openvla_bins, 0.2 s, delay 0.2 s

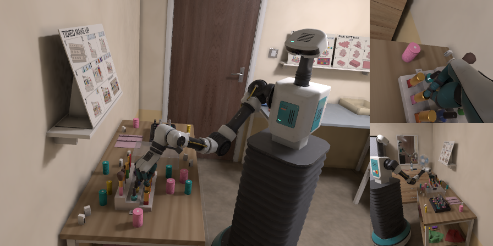R -158 252 1075, -9 92 38, -67 22 -71, 0, tips 8 49 121, 18 42 122, 6 44 65, -10 42 57, -22 41 52. Base. Camera 751, 8 -92 -39

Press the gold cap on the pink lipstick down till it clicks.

128 128 128 128 128 128 0 128 128 128 128 128 128 128 128 132 128 127 131 129 127 131 128 128 128
